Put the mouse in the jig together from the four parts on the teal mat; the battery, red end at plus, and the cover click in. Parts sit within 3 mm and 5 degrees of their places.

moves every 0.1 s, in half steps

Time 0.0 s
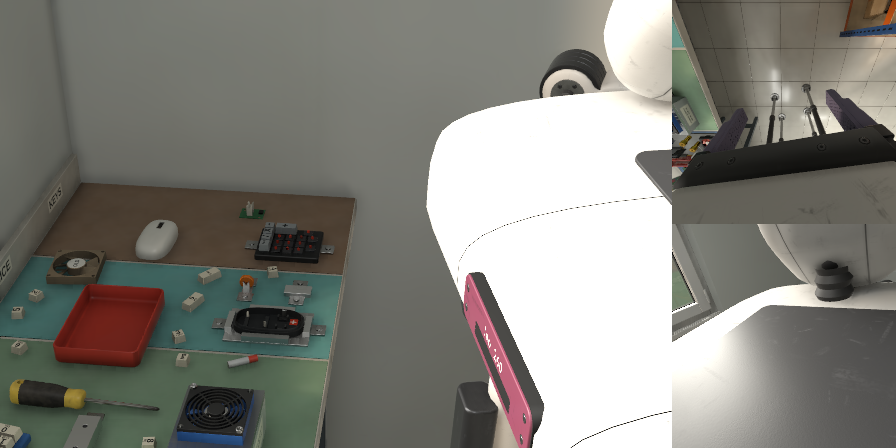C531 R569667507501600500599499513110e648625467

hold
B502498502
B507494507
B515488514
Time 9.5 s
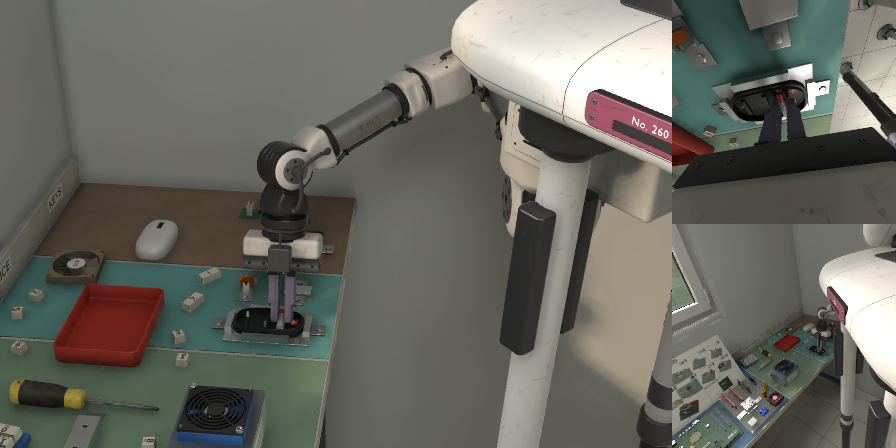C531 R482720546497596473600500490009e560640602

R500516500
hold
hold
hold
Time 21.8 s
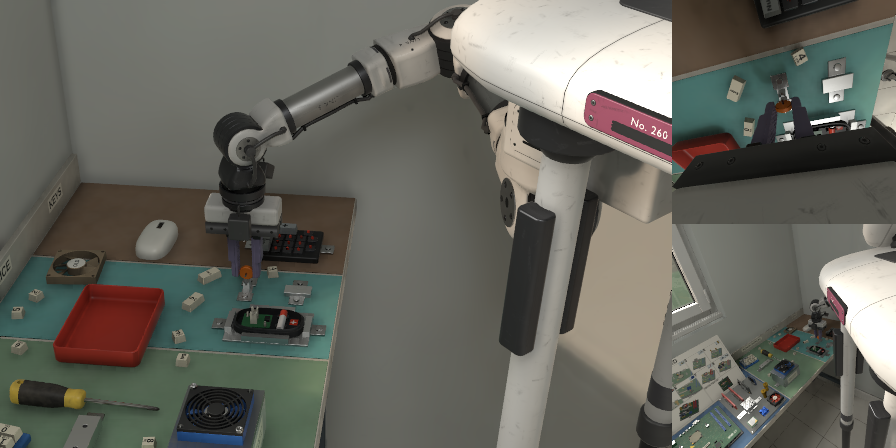C531 R467715569500600500599500490022e548630598

R517470404
R520490396
R518506414
R512512445
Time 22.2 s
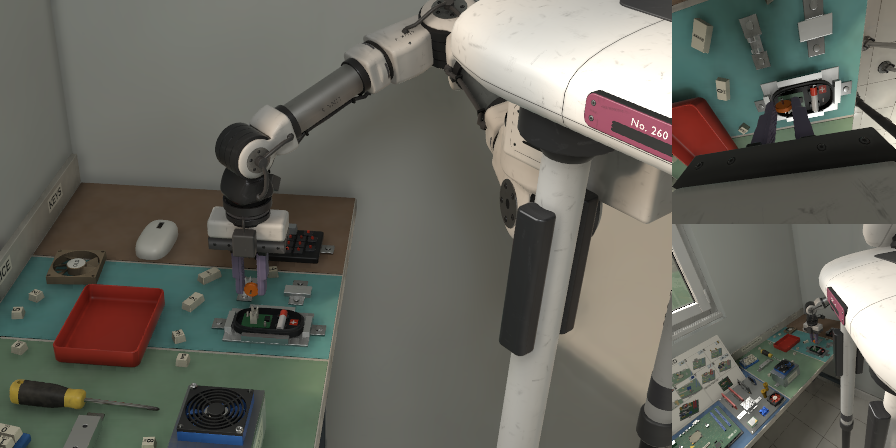C531 R471712550500600501600500490022e543626596

R505510473
R502506490500500500500
hold
hold
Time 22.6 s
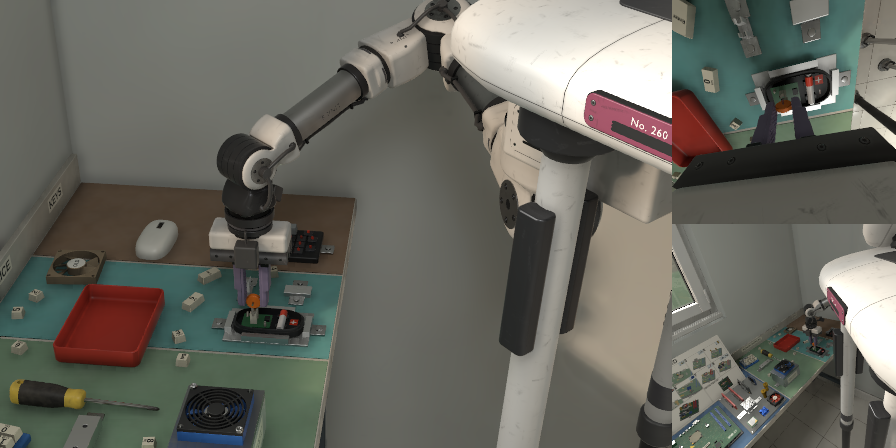C531 R472713547500600500600500490022e542626596

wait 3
R500512500
R501522499500498500500
R501526499
R500522500
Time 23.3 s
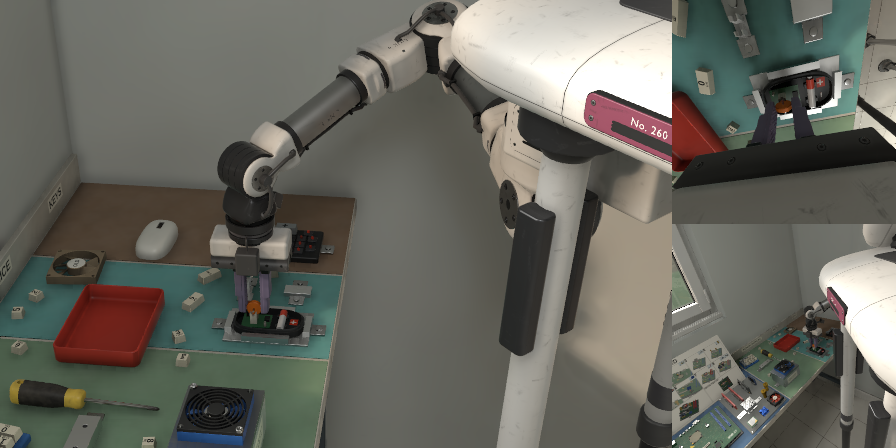C531 R472717547500600500600500491022e541628596

hold
hold
hold
R500500500500500500510
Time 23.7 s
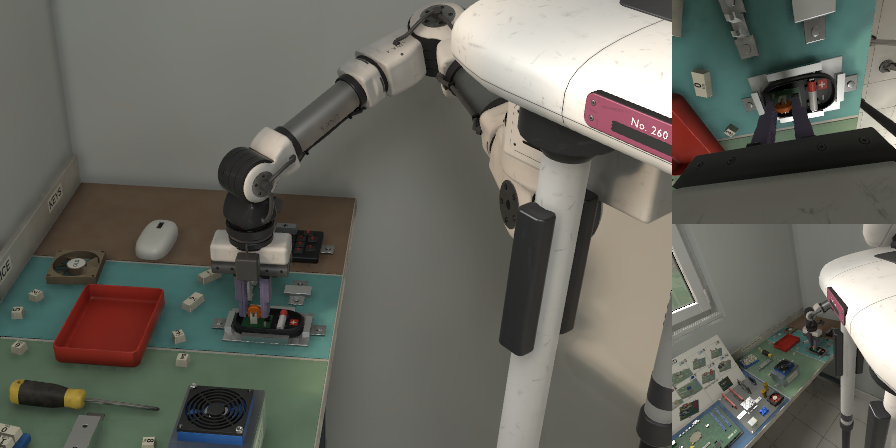C531 R472718547500600500600500491022e540629596

R500500500500500500509
hold
hold
hold
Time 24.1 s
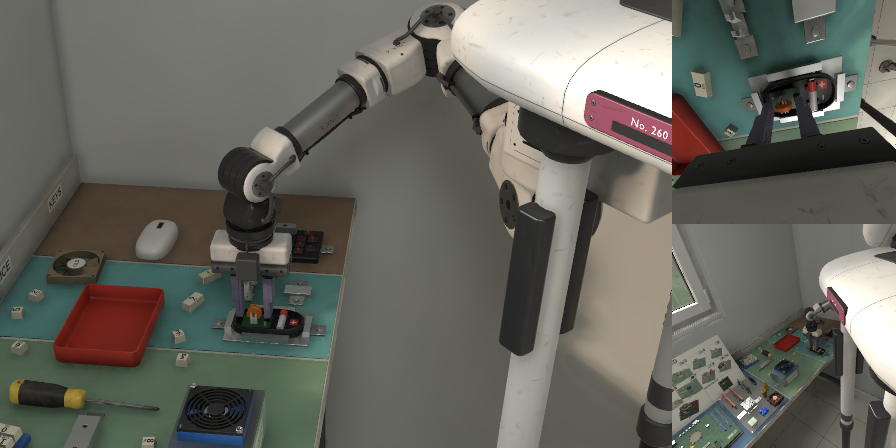C531 R472718547500600500600500491031e540629596

hold
hold
hold
hold
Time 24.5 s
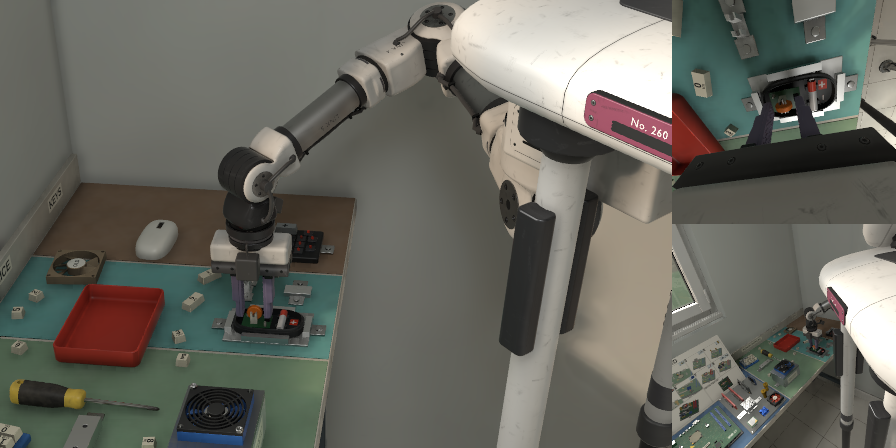C531 R472718547500600500600500491031e540629596

R500484500
R496470504500500500510
R475466532
R450476561500502500521
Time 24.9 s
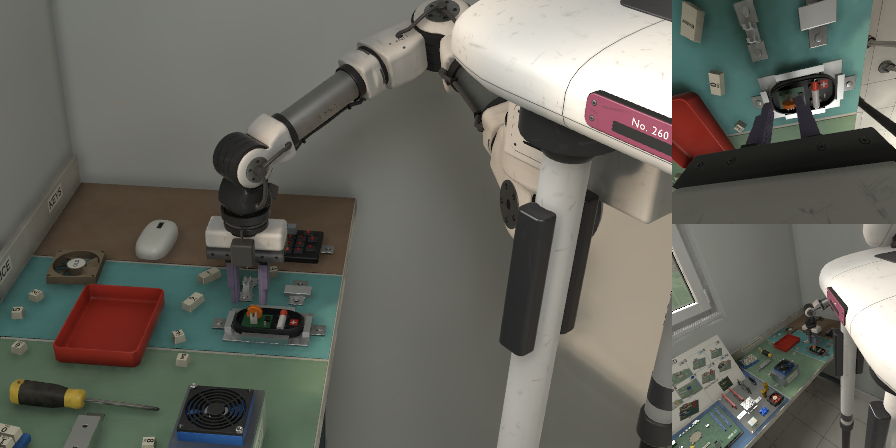C531 R469713551500600500600500491031e541627596

R434490584
R425500592500502500528
R422502598500504500500
R420504599500504500509
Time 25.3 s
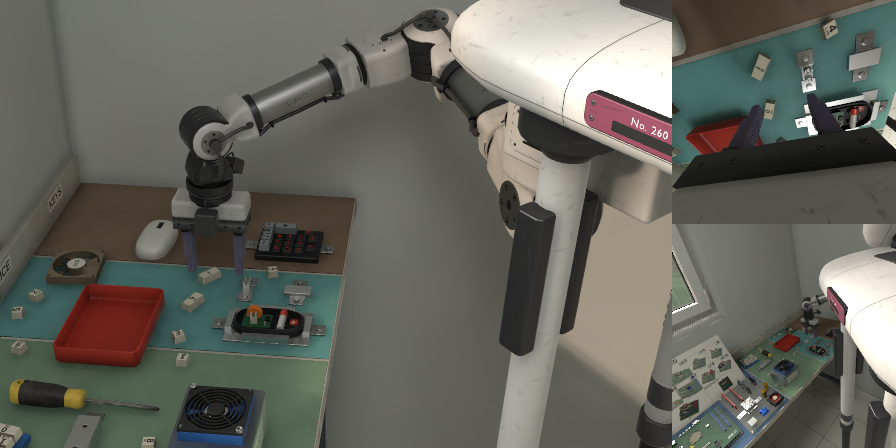C531 R454712570501600500599499489069e538631595

R420504599501504501500
R422504598501504501500
R420502599
R422506598501502501500
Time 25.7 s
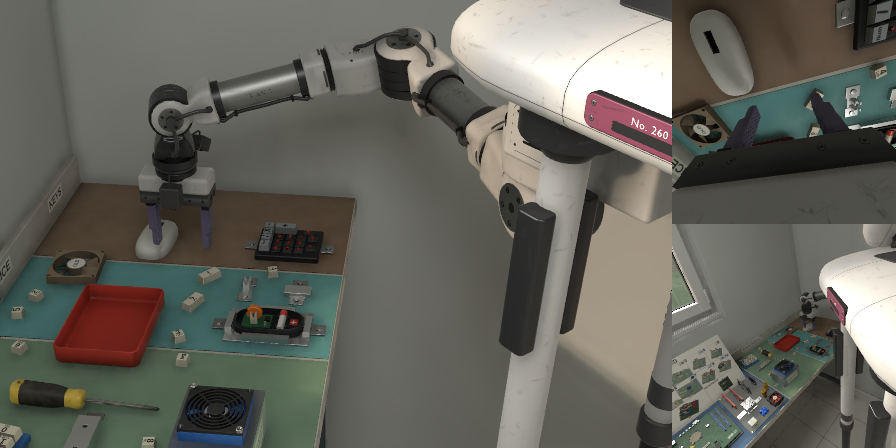C531 R438712590500600499599500486072e528637592

R425510592501502501500
R435514583503502500500
R451518559503502500500
R471522536
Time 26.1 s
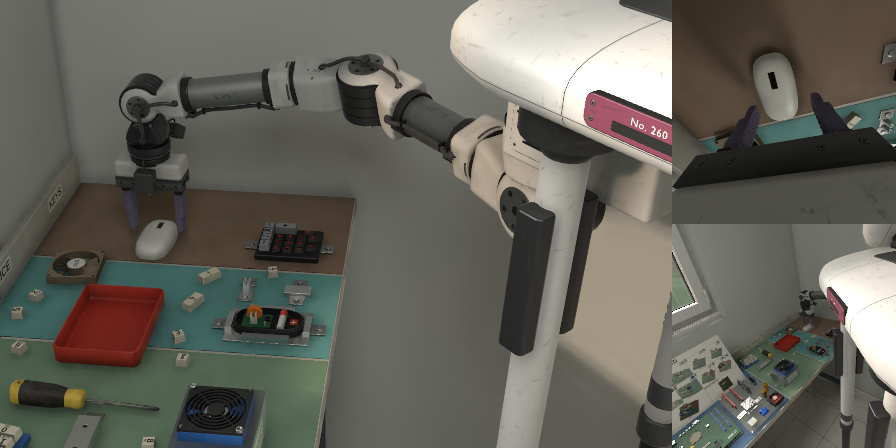C531 R427715604501600499599499485072e514644585

R487518515
hold
hold
hold
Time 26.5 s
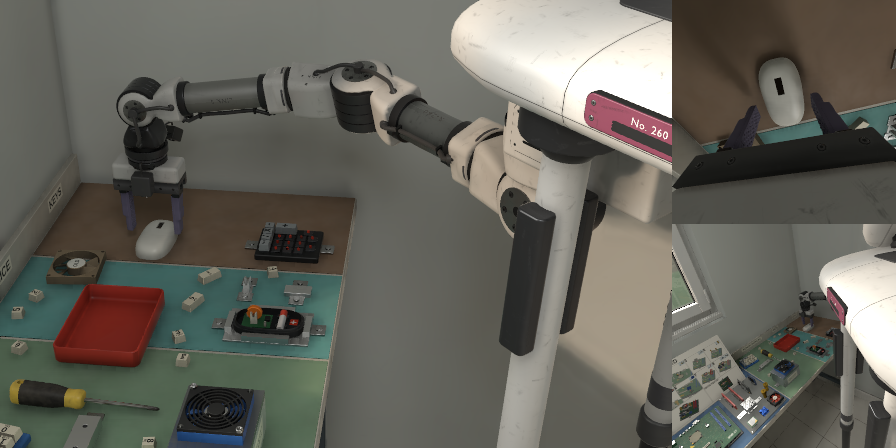C531 R426717605500600500599500485072e512646583

hold
hold
hold
hold
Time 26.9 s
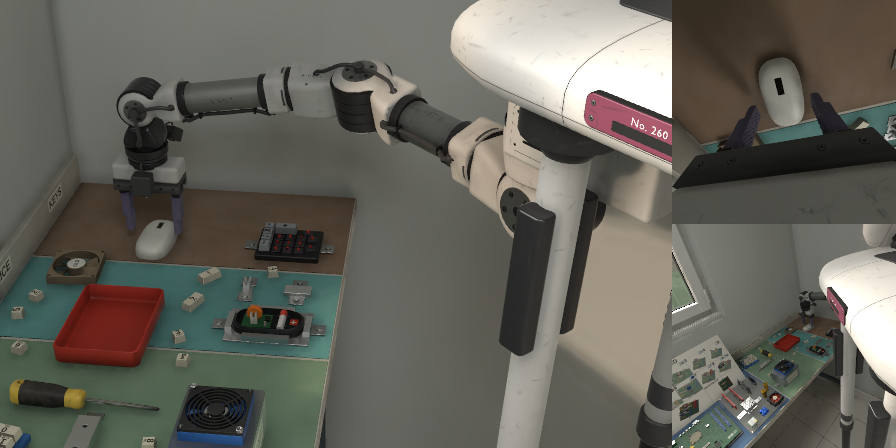C531 R426717605500600500599500485072e512646583

hold
hold
hold
hold
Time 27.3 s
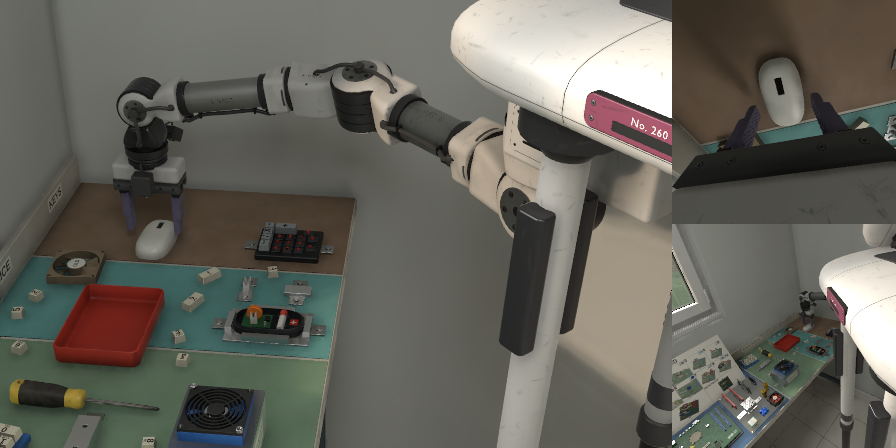C531 R426717605500600500599500485072e512646583

hold
hold
R500514503500502500500
R501528504
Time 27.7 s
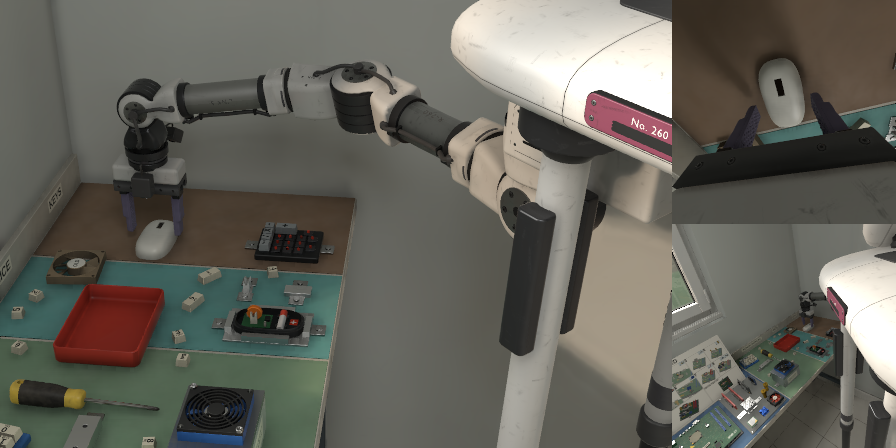C531 R426719606500600500599500484072e512647583

R501534504500502500500
R500526503
R499516501
hold
